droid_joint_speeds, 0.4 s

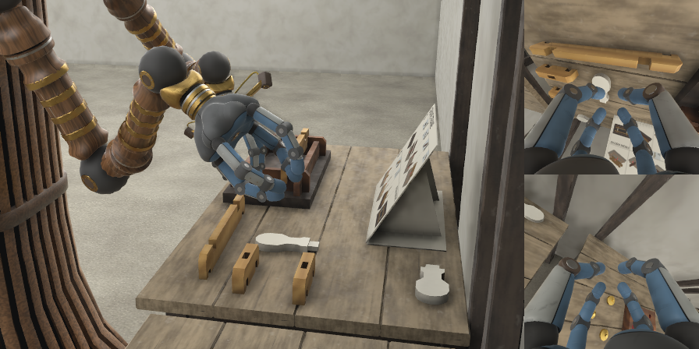R joints -52 23 77 135 -6 -85 67, 680 -398 1122, 80 -21 -57, -25 -97 1, 40, tips 0 -30 179, 30 0 179, 0 30 178, -30 0 178. L joints 81 48 -119 139 31 -83 21, 477 136 931, 34 -25 -91, -68 60 -42, 39, tips 0 29 178, 30 0 179, -1 -29 178, -30 0 179. Torso joints 446. Base. Camera 883 -1448 1500, -21 92 -33, 98 22 0

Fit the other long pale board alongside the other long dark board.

[0.00, 0.00, 0.00, 0.00, 0.00, 0.00, 0.00, 0.80, 0.000, 0.000, 0.000, 0.000, 0.000, 0.000, 0.000, 0.000, 0.000, 0.000, 0.000, 0.000, -0.31, -0.20, 0.19, -0.35, 0.57, -0.12, -0.09, 0.80, 0.000, 0.000, 0.000, 0.000, 0.000, 0.000, 0.000, 0.000, 0.000, 0.000, 0.000, 0.000, 0.000, 0.000, 0.000, 0.000]
